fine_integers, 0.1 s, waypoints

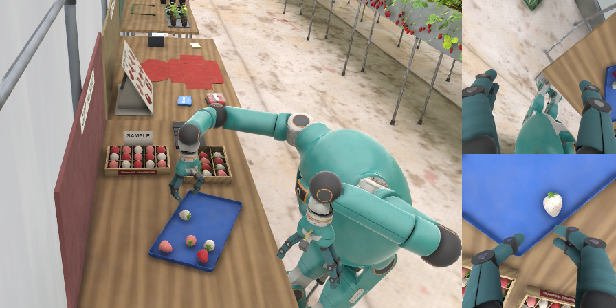R 528 -161 72, -1 0 -100, 97 24 -1, 46, tips 0 -32 146, 12 31 147, -12 31 147. L 377 412 225, 0 0 -100, 59 -81 0, 126, tips 0 75 145, 12 -74 147, -12 -74 147. Camera 905 1157 1027, -32 -81 -50, -94 32 8
52786,-16128,7219,-19280,-24752,142,4635,0,-3222,14562,1152,3130,14716,-1151,3116,14696,37654,41211,22542,29826,9795,-14,12610,0,7514,14545,1151,-7404,14655,-1151,-7404,14655

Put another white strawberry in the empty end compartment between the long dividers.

54155,-11091,6166,-16160,-26907,118,4633,0,-3233,14559,1151,3141,14709,-1152,3125,14689,37633,41146,22528,29842,9763,-19,12610,0,7514,14544,1152,-7404,14655,-1151,-7404,14655
